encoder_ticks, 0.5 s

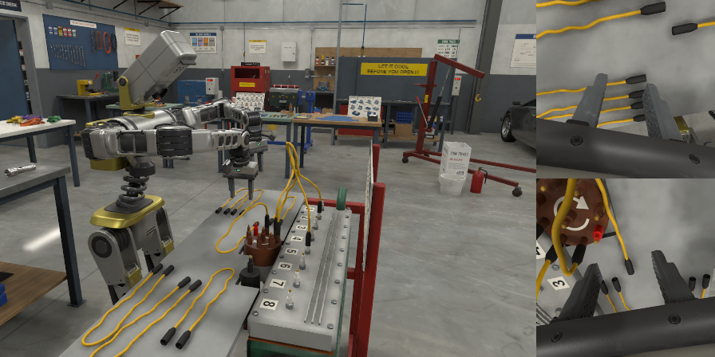R joints 97 17 -98 98 -82 73 -12, 407 23 177, -1 17 -98, -100 -2 1, 55. L joints 112 74 -110 123 92 -80 26, 379 289 196, 13 -6 -99, -38 -93 1, 40. Torso joints 469. Base. Camera 830 -1159 610, -26 92 -28, 96 27 2
3154,2243,929,3159,1120,2882,1910,55,3319,2888,796,3451,3097,1136,2349,40,469,0,0,2048

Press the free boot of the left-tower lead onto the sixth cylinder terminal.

3034,2086,923,2993,1046,2740,1911,69,3319,2940,801,3403,3110,1052,2481,40,469,0,0,2048
